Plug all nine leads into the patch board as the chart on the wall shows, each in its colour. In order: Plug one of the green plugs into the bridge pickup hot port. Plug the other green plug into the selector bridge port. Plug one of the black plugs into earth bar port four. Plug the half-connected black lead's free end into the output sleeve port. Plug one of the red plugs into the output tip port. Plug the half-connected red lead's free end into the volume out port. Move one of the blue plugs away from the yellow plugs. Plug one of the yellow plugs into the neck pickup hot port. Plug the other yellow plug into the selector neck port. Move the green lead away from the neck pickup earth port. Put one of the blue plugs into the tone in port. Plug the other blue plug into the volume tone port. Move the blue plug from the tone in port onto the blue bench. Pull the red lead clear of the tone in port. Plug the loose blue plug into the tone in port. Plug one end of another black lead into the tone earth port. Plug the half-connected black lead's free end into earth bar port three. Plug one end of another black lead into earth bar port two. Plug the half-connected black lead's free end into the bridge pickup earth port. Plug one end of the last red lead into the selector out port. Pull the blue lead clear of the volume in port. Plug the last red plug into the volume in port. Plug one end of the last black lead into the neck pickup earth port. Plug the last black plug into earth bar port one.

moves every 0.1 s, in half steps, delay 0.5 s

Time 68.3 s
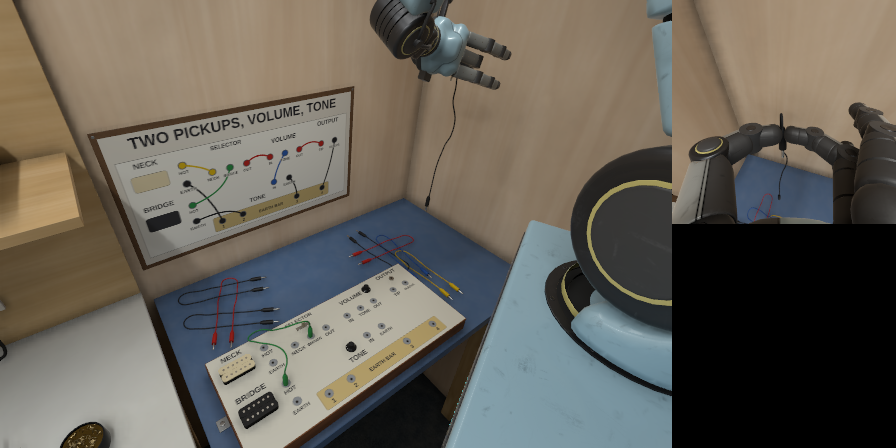C536 R572545467564535569573500432001t500485658i530593677m500510660r470593677e554429359

R498614496500522500500t500512493i500501499m500480487r500502499
R497606482500524500500t500514491m500478484
R494596468500522500500t500515490i500501500m500475482
R492586448500522500500t500517489m500473480
R493576432499522502500t500518488m500472478
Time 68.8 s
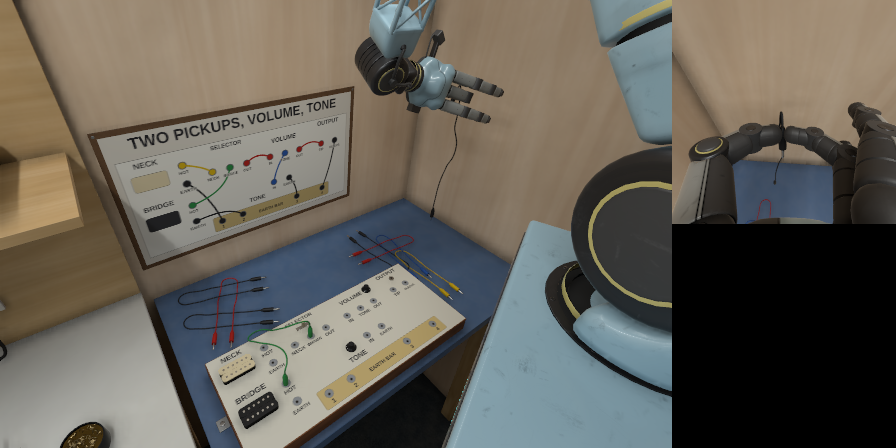C536 R574565469576534556559500419001t500485658i530593677m500510660r470592677e546442377

R492568418499524502500
R492562408500524500500
R490560402498524499500e481544523
R490560402497524501500
R492560403499524502500
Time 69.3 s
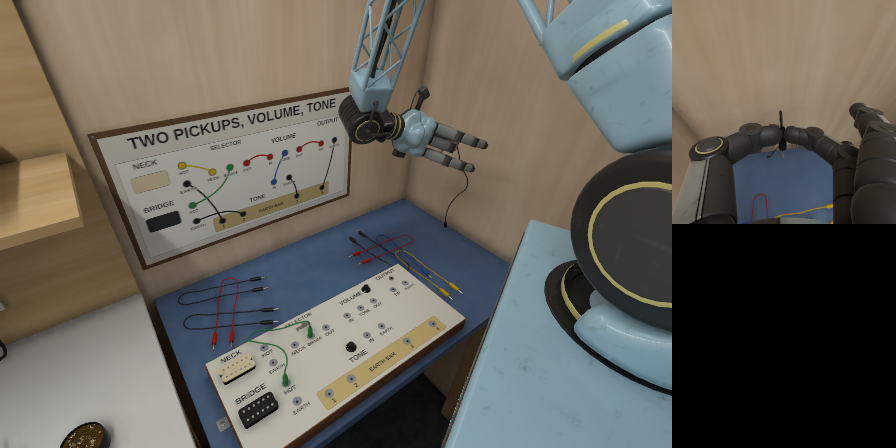C536 R573594461586534537540500408001t500485658i530595676m500510660r470594676e536465397

R492560403500524500500
R490560402498524499500
R492560403497524501500
R493562406499524502500e491554525
R492564408499524502500
